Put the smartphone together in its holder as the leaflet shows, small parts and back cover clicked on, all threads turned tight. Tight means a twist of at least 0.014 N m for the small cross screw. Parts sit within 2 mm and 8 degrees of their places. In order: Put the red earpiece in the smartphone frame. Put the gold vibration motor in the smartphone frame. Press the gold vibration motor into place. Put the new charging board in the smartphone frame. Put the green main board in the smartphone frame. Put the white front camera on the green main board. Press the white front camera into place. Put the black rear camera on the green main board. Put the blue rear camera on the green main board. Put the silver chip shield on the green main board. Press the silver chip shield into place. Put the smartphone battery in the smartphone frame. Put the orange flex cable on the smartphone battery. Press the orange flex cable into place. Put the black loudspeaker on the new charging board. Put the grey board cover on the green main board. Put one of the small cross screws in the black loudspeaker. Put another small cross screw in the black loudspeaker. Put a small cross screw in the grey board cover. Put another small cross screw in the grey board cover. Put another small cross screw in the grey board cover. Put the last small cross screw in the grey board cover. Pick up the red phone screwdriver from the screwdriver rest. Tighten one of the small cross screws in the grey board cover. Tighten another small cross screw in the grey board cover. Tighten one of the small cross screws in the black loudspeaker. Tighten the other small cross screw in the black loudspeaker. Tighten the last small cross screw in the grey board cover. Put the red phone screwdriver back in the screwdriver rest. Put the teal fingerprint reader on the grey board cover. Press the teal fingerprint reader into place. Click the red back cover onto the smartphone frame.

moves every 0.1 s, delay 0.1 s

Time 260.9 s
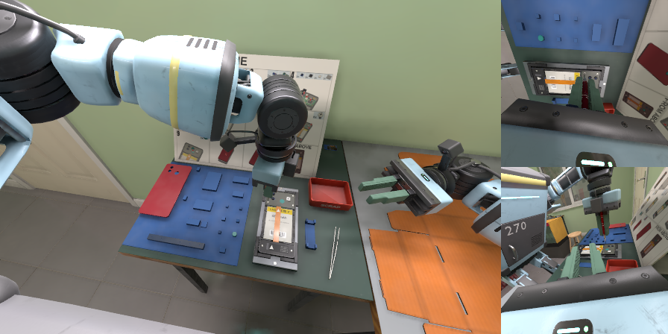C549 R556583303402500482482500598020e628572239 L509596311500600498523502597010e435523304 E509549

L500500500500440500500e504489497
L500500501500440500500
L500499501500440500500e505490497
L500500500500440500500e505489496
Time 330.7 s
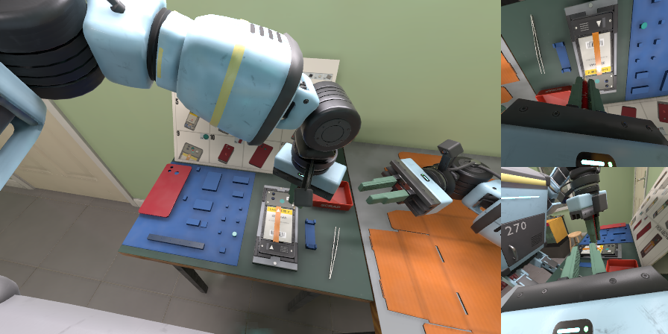C549 R556583303402500482482500598020e628572239 L523595304500600499411500545010e452512299 E509549

L501500510500446499500e507490494
L501501510500448499500e505494496
L501502508500454500500e501503501
L501501505500472500500
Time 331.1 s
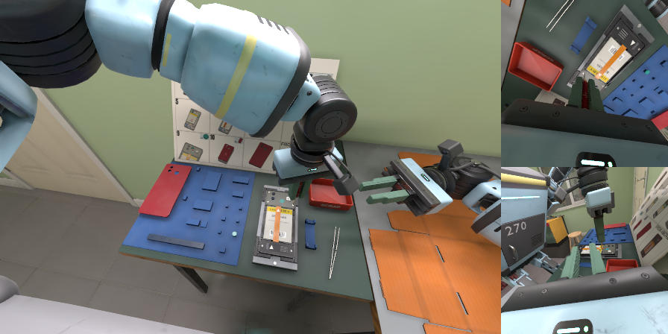C549 R556583303402500482482500598020e628572239 L523595309500600499405500469010e454509297 E509549

L501500502500490500500
L500500500
hold
hold
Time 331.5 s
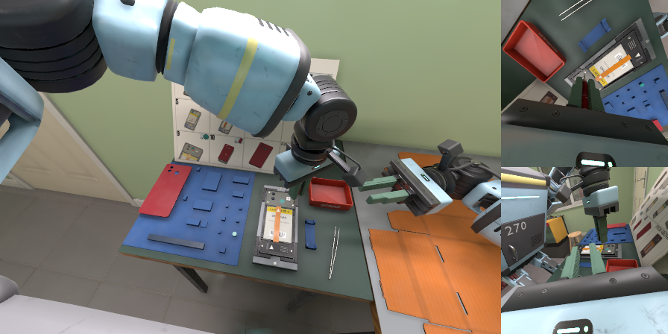C549 R556583303402500482482500598020e628572239 L524595309500600499412499453010e454510297 E509549

hold
L500504500
L500508499500504500500
L500507499500525500500
L500503499499547500500e495512506
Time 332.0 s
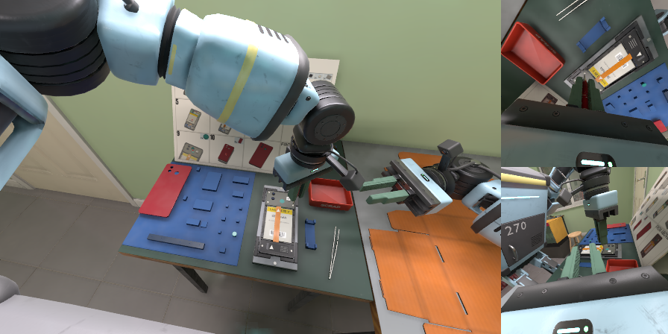C549 R556583303402500482482500598020e628572239 L524597309500600499408500460010e455511298 E509549

L500504499499558500500
L500504499499560500500
L500504498499560500500e497515506
L500504498499560500500e498511504
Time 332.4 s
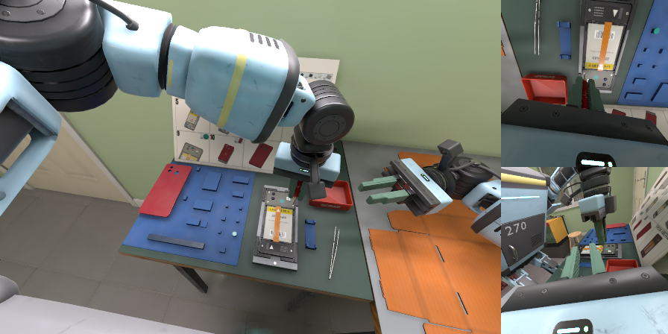C549 R556583303402500482482500598020e628572239 L524597309500600499409501542010e452517300 E509549

L500504498500560501500e497512504
L499504498500561500500e497514505
L499504498499561500500e497515505
L499504499499561501500e496513504
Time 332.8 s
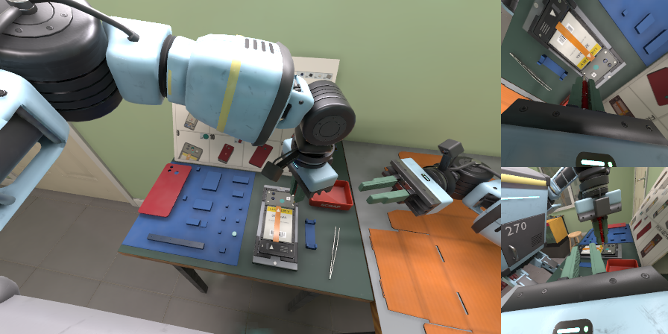C549 R556583303402500482482500598020e628572239 L524596309501600499476501597010e450520302 E509549

L499504498499561501500e497511503
L499504499499560501500e497512503
L499504499499560501500e497513503
L499504499499560500500e498511503
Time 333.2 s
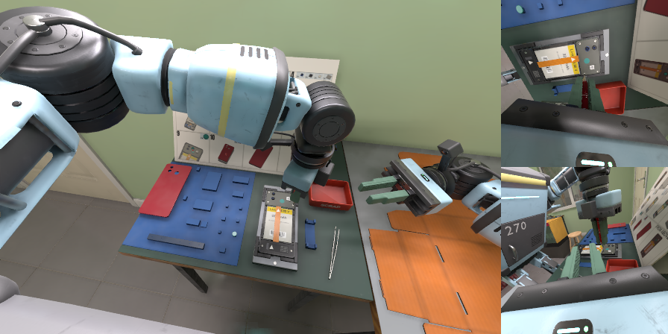C549 R556583303402500482482500598020e628572239 L524597309500600499561501579010e449525303 E509549

L498504499499560500500e498510503
L499504499499561500500e498510502
L499504499500561500500e499507502
L499504499500561500500e499507501
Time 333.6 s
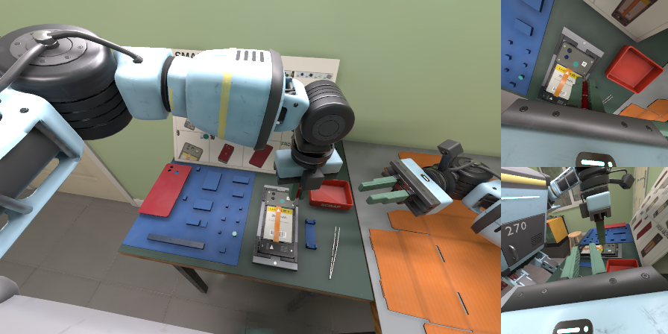C549 R556583303402500482482500598020e628572239 L524596309500600499600500502010e448528304 E509549

L499504499499559500500e499510502
L499504500499558500500e499509501
L499504500500558500500e499507501
L500504500500556500500e500507501
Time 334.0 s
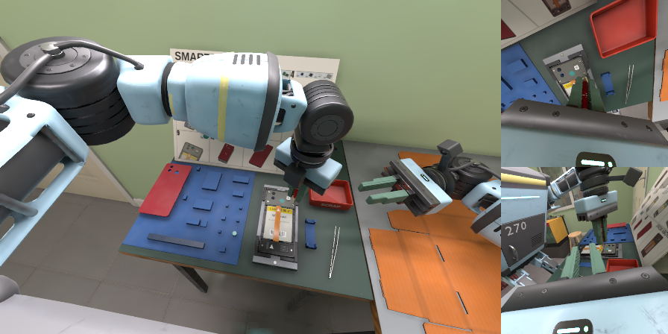C549 R556584303402500482482500598020e628573239 L524597309500600499565499424010e448533305 E509549

L500501500500538500500e500506501
L500498500499514500500
L500497500499484500500
L500498499500458500500e501493499
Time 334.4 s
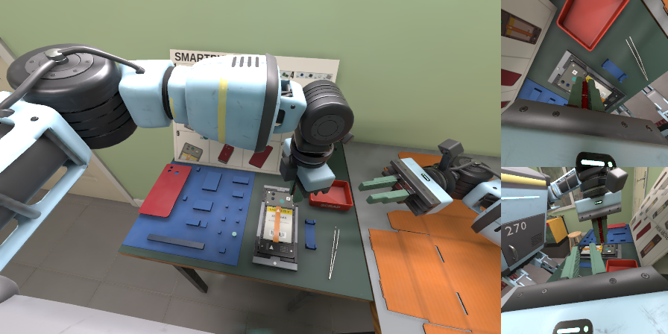C549 R556583303402500482482500598020e628572239 L523596309500600498529498404010e448533305 E509549

L500499500501446500500
L500499500500444500500e501492499
L500500500500442501500
L501499500500441501500e502493499
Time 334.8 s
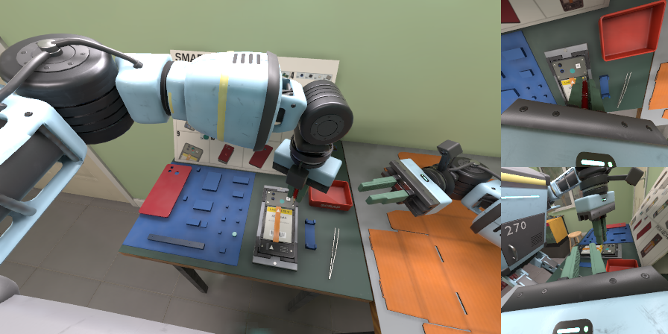C549 R556584303402500482482500598020e628572239 L523596309500600498589499454010e448531304 E509549

L500499499500441500500
L500500500500440500500e501491498
L500500500500440500500
L501499500500440500500e504492498
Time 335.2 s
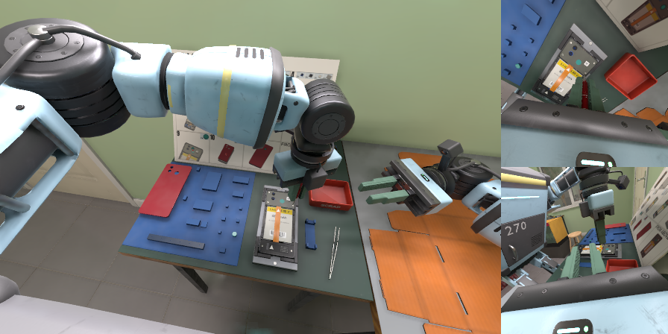C549 R556583303402500482482500598020e628572239 L524596309500600498586501551010e449526304 E509549

L500499500500440500500
L500499501500440500500e502489497
L500500500500440501500
L501499500500441500500e503490497
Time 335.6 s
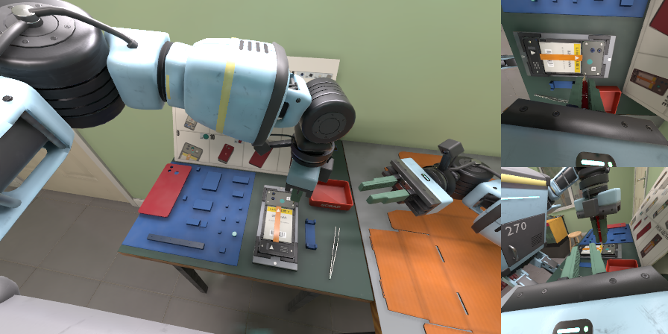C549 R556583303402500482482500598020e628572239 L524595309500600499525501597010e449523303 E509549

L500500500500441500500
L500500501500440500500e505489496
L500500501500440500500
L500499501500440500500e504485494
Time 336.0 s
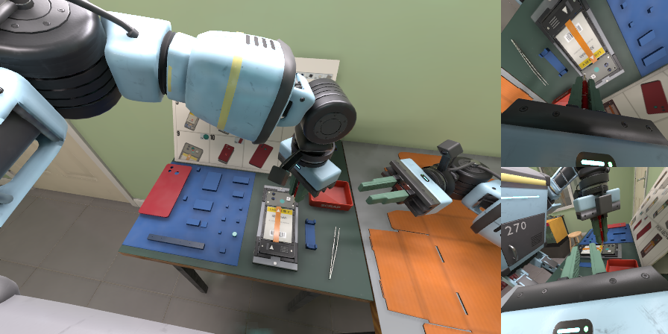C549 R556583303402500482482500598020e628572239 L524596309500600499440501580010e451519301 E509549

L500499501500440500500
L500499501500440500500e505487494
L500500500500441500500
L499499500500441500500e506486493
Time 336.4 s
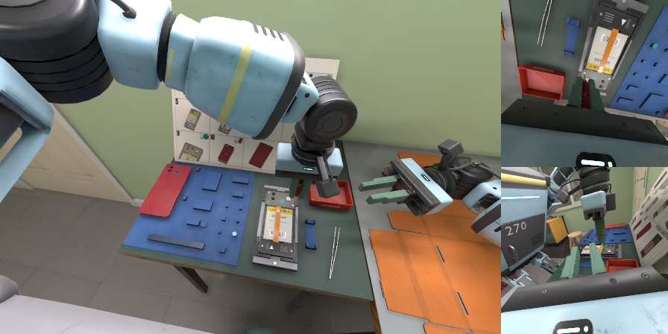C549 R556583303402500482482500598020e628572239 L524595309500600498400500503010e453513299 E509549

L500499500500456500500
L500500500500480500500
hold
L500500500
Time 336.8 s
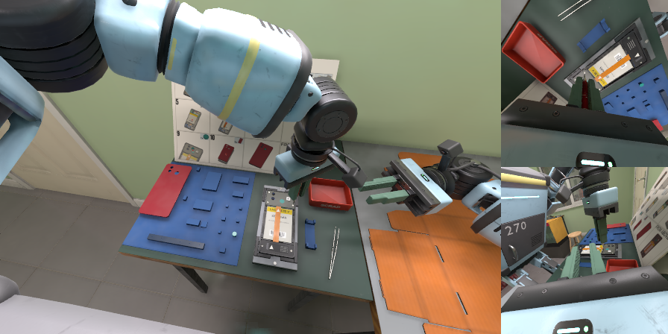C549 R556583303402500482482500598020e628572239 L524596309500600498411499454010e455510297 E509549

hold
L500502500
L500507500
L500507500500515500500
L500504500500539500500e496510505
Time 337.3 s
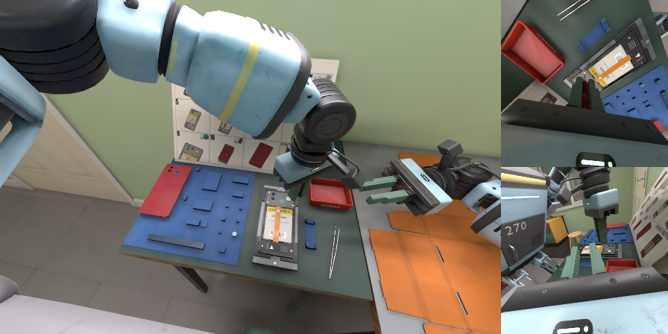C549 R556583303402500482482500598020e628572239 L524597309500600498410499456010e455511298 E509549

L500503500500555499500e493511506
L500503499500560500500
L501504499500561500500e495516507
L500504499499561500500e497515506
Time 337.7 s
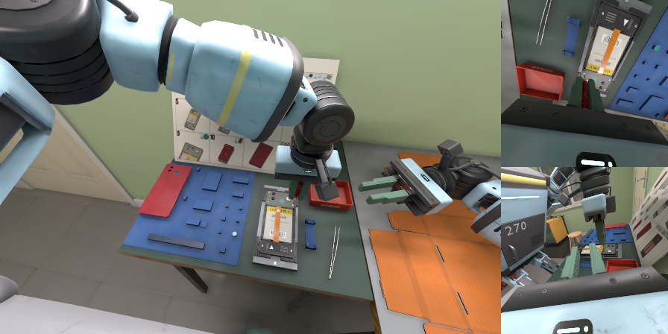C549 R556583303402500482482500598020e628572239 L524597309500600499403500523010e453515299 E509549

L500504499499561500500e497513505
L500504499499560500500e497514505
L500504498499560500500e495514505
L500504498499561500500e495515505
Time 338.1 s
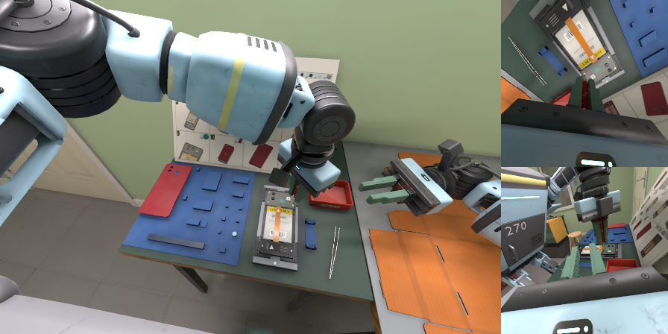C549 R556583303402500482482500598020e628572239 L524597309500600499467501595010e451521302 E509549

L499504498499561500500e497513504
L499504499499561500500e497511503
L499504498499560500500e499512503
L499504498500560500500e497511503
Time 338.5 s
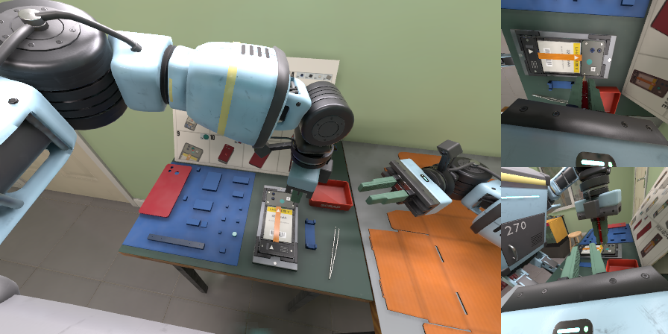C549 R556584303402500482482500598020e628572239 L524597309500600499544501590010e449524303 E509549

L499504499500560500500e498512503
L499504499499561501500e499510502
L499504500499561501500e499508501
L499504500500561500500e498510502
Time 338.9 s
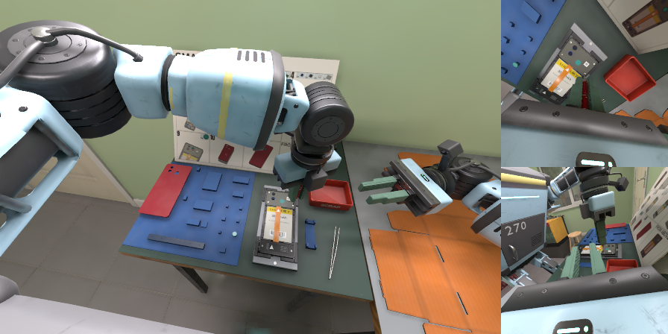C549 R556583303402500482482500598020e628572239 L524597309500600499598500522010e449528304 E509549

L499504500499560500500e498511502
L500504500499559500500e499507501
L500504499499558500500e499507501
L500504499500558500500e498507501
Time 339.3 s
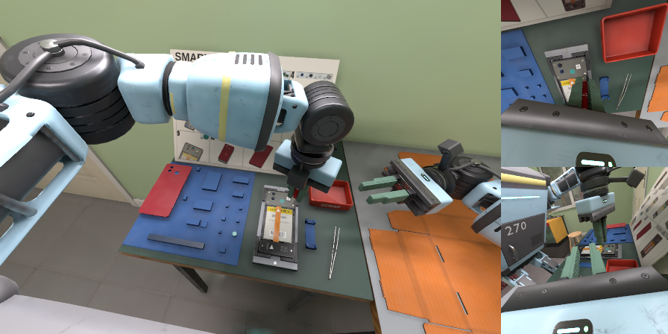C549 R556584303402500482482500598020e628572239 L524597309500600499572499430010e448532305 E509549

L500503499499547499500e497505501
L500499499499525500500
L500497499499497500500
L500497500500468500500
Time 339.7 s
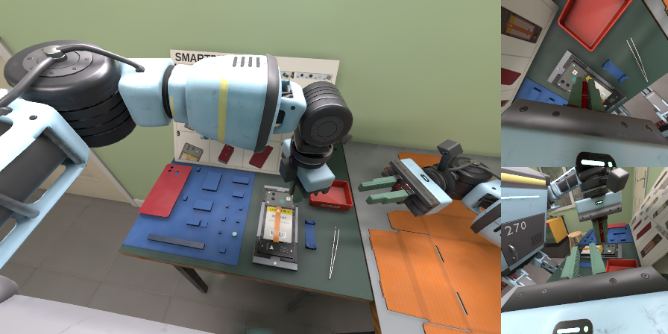C549 R556584303402500482482500598020e628572239 L524597309500600499526499404010e448532305 E509549

L500499500500450500500e500494499
L500500500500444500500
L500500500500443501500
L500501499500442501500e501493499
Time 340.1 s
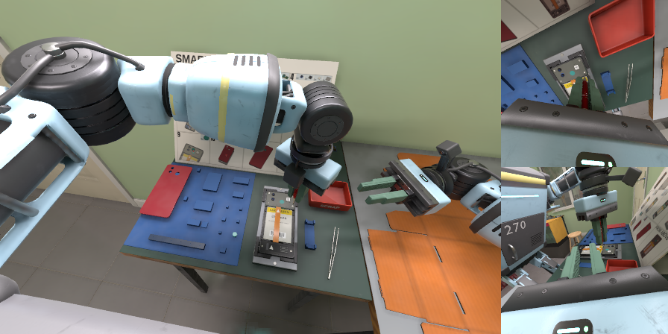C549 R556584303402500482482500598020e628572240 L524597309500600499578499438010e448532305 E509549

L501499500500441500500
L500499500500440500500e502491498
L500499500500440500500
L500499500500440501500e502492498
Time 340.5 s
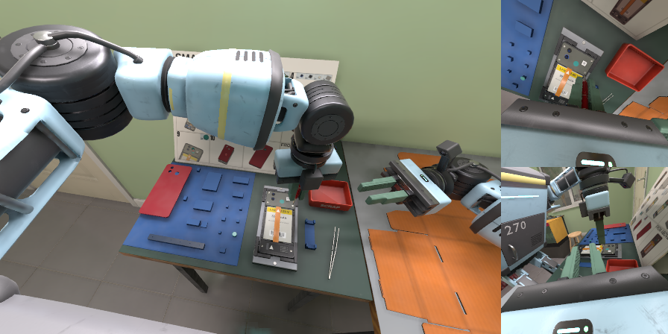C549 R556584303402500482482500598020e628572239 L524596309500600498598500521010e448528304 E509549

L501499500500440501500e503490497
L501500500500440500500
L500500500500440500500e502490497
L500499501500441500500
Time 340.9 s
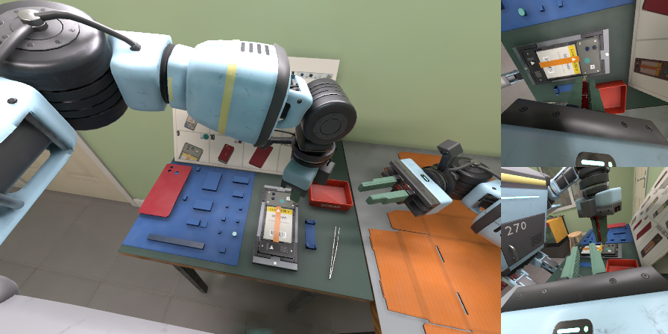C549 R556583303402500482482500598020e628572239 L524596308500600498534502594010e450522302 E509549

L500499501500440500500e503488496
L500500501500440500500
L500500500500441500500e505489496
L500500500500440500500
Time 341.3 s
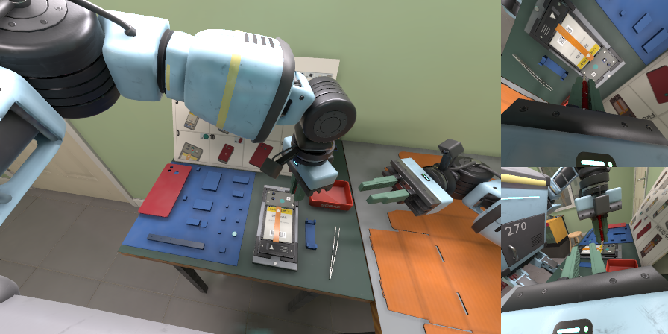C549 R556583303402500482482500598020e628572239 L524595309500600498457501590010e451519301 E509549

L500499501500440500500e505486494
L500499500500441500500
L500499500500441500500e506486493
L499500500500440500500
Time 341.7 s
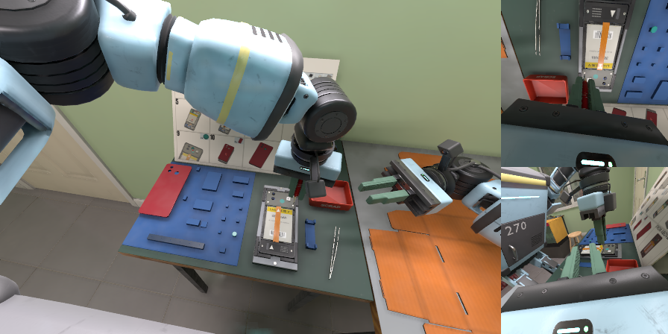C549 R556583303402500482482500598020e628572239 L524595309500600499403500523010e453514299 E509549

L499499501500447500500e505487493
L500500500500470500500
hold
L500500500500499500500
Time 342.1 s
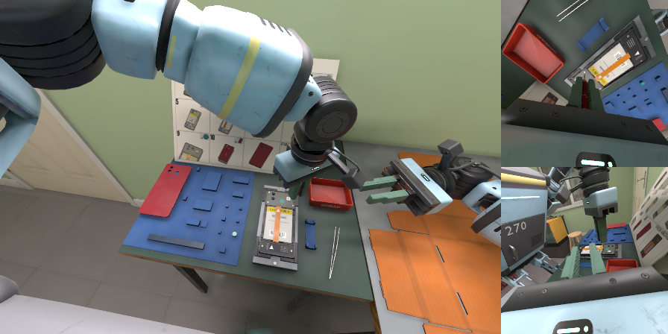C549 R556583303402500482482500598020e628572239 L524596309500600499411499454010e455509296 E509549

hold
L500501500
L500505500
L500508500500507500500
L500506500500530500500e498510505
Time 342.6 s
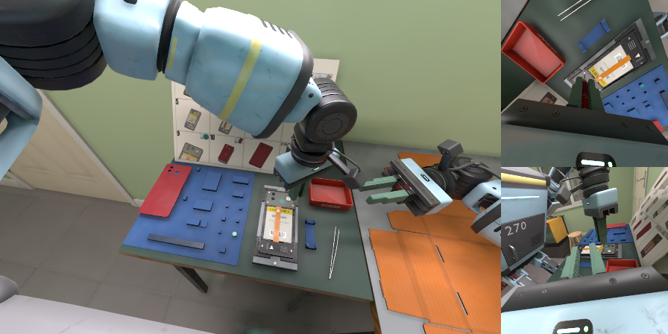C549 R556583303402500482482500598020e628572239 L524597309500600499411499455010e455510297 E509549

L500503500499550500500e494513507
L500503500499559500500
L500504499500560500500e494515507
L500504499500560500500e496512505
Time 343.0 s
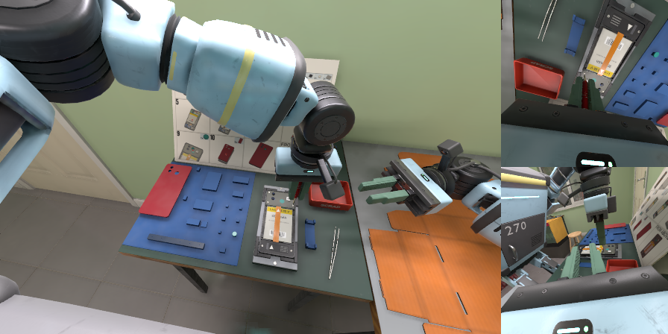C549 R556583303402500482482500598020e628572239 L524597309500600499401500514010e453514299 E509549

L500504499499561500500e496515506
L500504499499561500500e495515506
L500504499499560500500e495514505
L500504498500561500500e496512504
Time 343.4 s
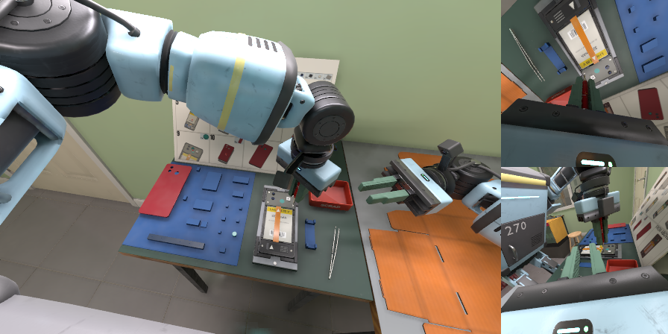C549 R556583303402500482482500598020e628572239 L524597309500600499449501586010e451519301 E509549

L499504498500561500500e496512504
L499504498499561501500e498514504
L499504499499561501500e499512503
L499504499499560500500e499512503
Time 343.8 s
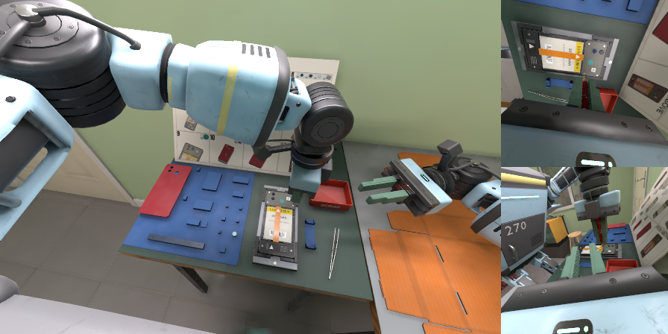C549 R556584303402500482482500598020e628572239 L524597309500600499546501589010e450525303 E509549

L499504499499560500500e497512503
L499504499500561500500e498511503
L499504499500561500500e498509502
L499504499499561500500e499510502
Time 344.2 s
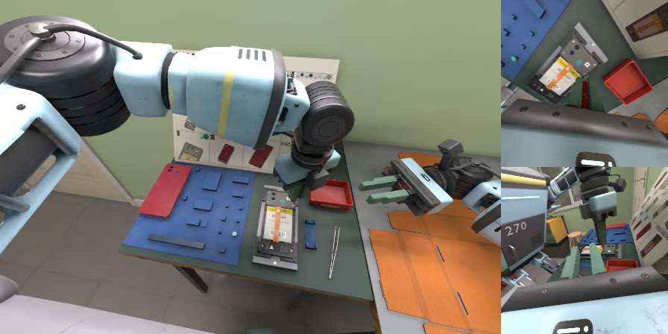C549 R556583303402500482482500598020e628572239 L524597309500600499595500530010e449528304 E509549

L499504499499560500500e499510502
L499504499499559500500e499507501
Re500499499 L500504499500558500500
L500504499500558500500e500507501
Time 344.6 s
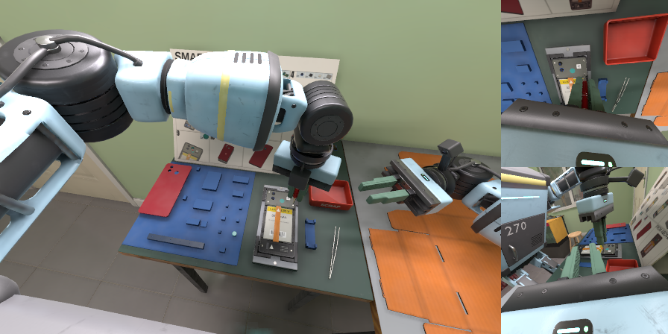C549 R556584303402500482482500598020e628572239 L524598309500600499584499445010e448531305 E509549

L499504499500554501500e500507501
L499501500499534501500
L499498500499509500500
L500497500500478500500
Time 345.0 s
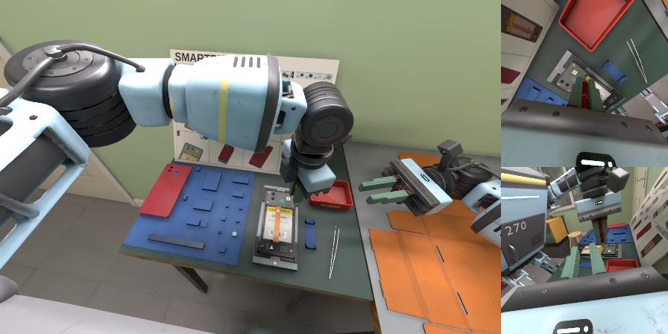C549 R556583303402500482482500598020e628572239 L524597309500600499527499404010e448532305 E509549

L500497500500455500500e501492499
L500499499500445500500
L500500499500443501500
L501499500500442501500e502494499
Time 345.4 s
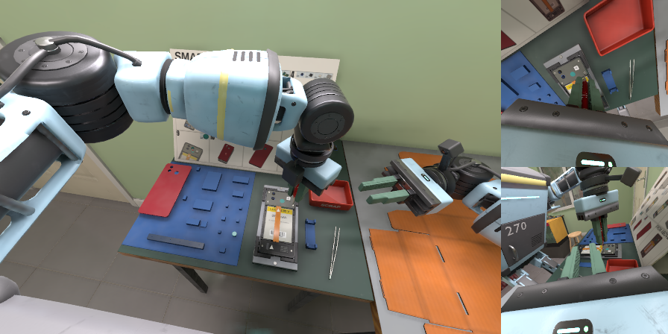C549 R556583303402500482482500598020e628572239 L523596309500600498573499432010e448530304 E509549

L501499500500441500500e502491498
L500499500500441500500
L500500500500441500500e502491498
L500500500500440501500
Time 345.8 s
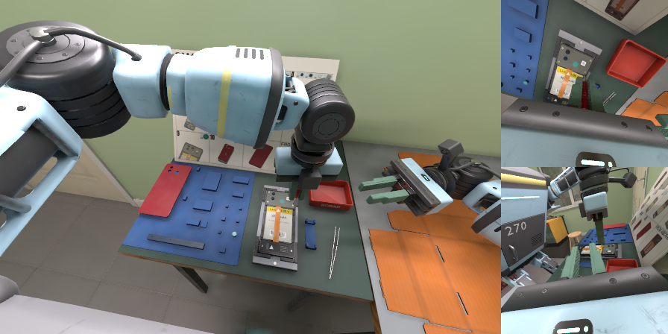C549 R556583303402500482482500598020e628572239 L524596309500600498597500523010e449526304 E509549

L501500500500440501500e503490497
L501499501500440500500
L500499500500440500500e501489497
L500500500500440500500
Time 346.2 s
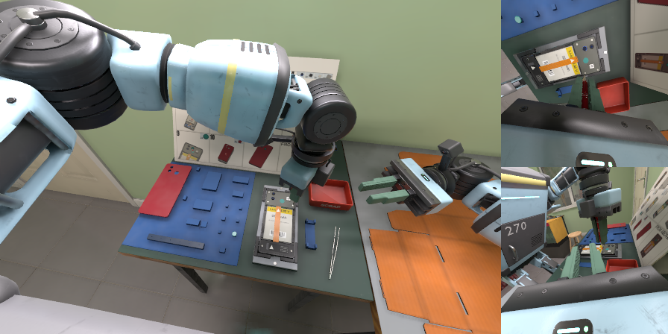C549 R556583303402500482482500598020e628572239 L524596309500600498552502585010e449524303 E509549

L500500500500441500500e505488496
L500500501500441500500
L500499501500440500500
L500499500500440500500e505488495
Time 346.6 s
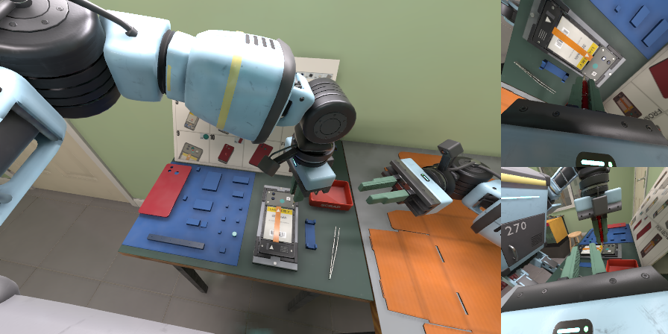C549 R556583303402500482482500598020e628572239 L524596309500600498456501590010e451518301 E509549

L500499501500440500500
L500499500500440500500e507487494
L500500500500441500500e507486493
L499500500500441500500e507485492
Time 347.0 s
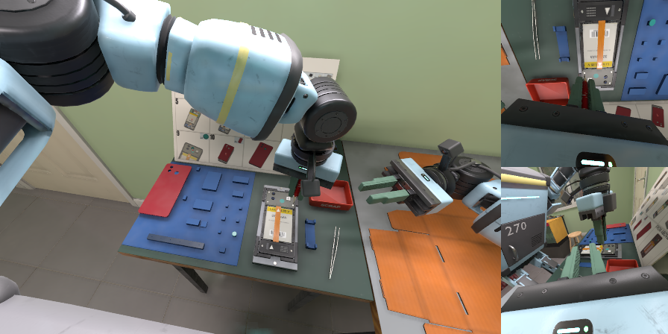C549 R556583303402500482482500598020e628572239 L524595309500600499405501531010e453514299 E509549

L499499501500442500500
L500499500500460500500e505490494
L500500500500484500500
hold
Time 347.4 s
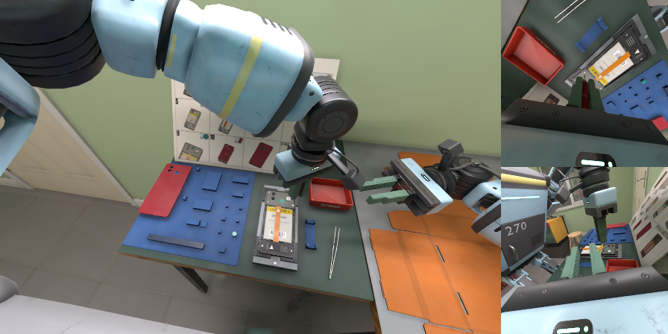C549 R556583303402500482482500598020e628572239 L524595309500600499410499456010e456508296 E509549

L500500500
hold
L500503500
L500508500500502500500e499510505
L500507500500520500500e492516509
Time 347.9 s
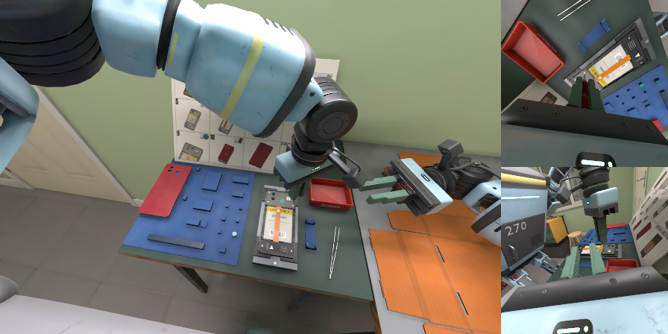C549 R556583303402500482482500598020e628572239 L524596309500600499411499454010e456508296 E509549

L500503500499543500500e492519510
L500504500499556500500
L500504499499560500500e495516507
L500504499499561499500e495514506
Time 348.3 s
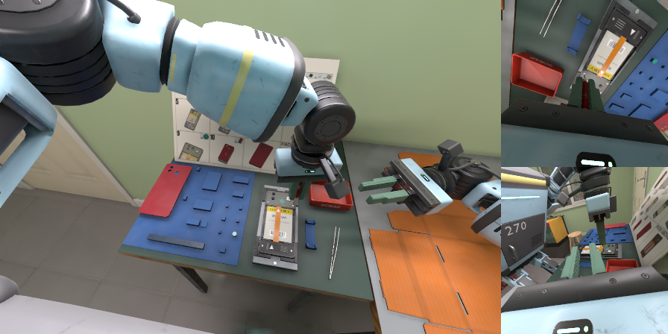C549 R556583303402500482482500598020e628572239 L524597309500600499400500505010e453515300 E509549

L500504499499561500500e496513505
L500504498500561500500e498514505
L500504498500560500500e496514505
L499504498499560500500e496512504
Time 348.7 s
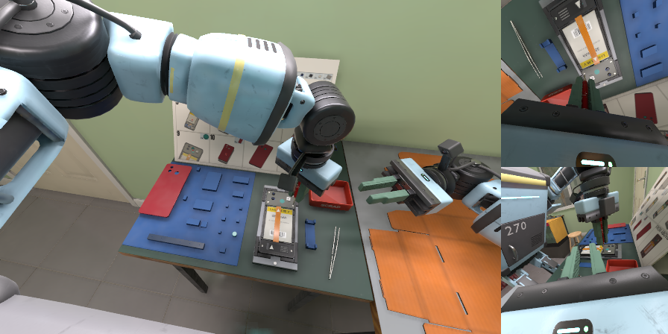C549 R556583303402500482482500598020e628572239 L524597309500600499442501581010e451520302 E509549

L499504498499561500500e497513504
L499504498499561501500e499512503
L499504498499561501500e498512503
L499504499499561500500e497512503
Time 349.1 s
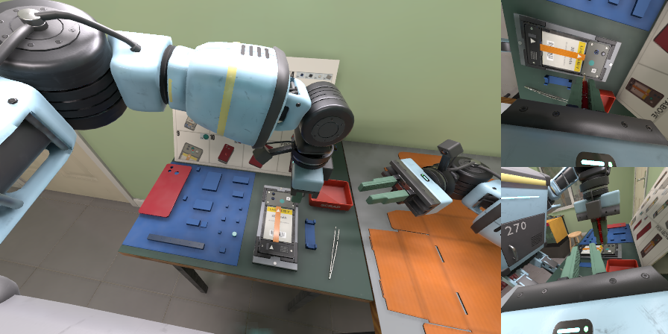C549 R556583303402500482482500598020e628572239 L524597309500600499527501596010e450524303 E509549

L499504499499561500500e498511503
L499504499500560500500e498509501
L499504499500560500500e499507501
L499504499499561500500e499510502
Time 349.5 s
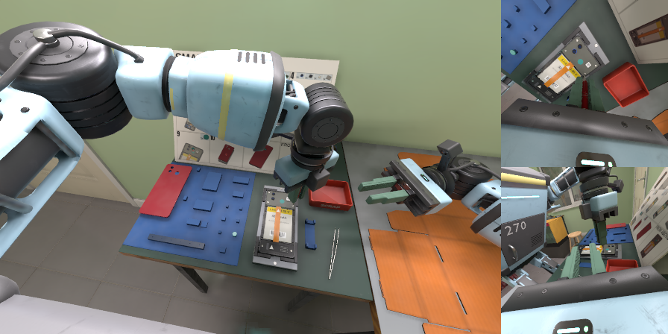C549 R556584303402500482482500598020e628572239 L524597309500600499592500539010e449528304 E509549

L499504499499561500500e499511502
L500504499499560500500e499508501
Re500499500 L500504499499558500500e500507501
L500504499499558500500e499507501
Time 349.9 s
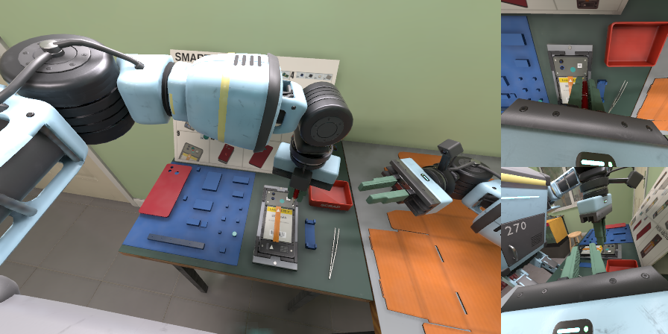C549 R556584303402500482482500598020e628572239 L524598309500600499588500453010e448532305 E509549

L500504499500558500500e499507501
L500502499500543500500
L500499499499520500500
L500497500499491500500
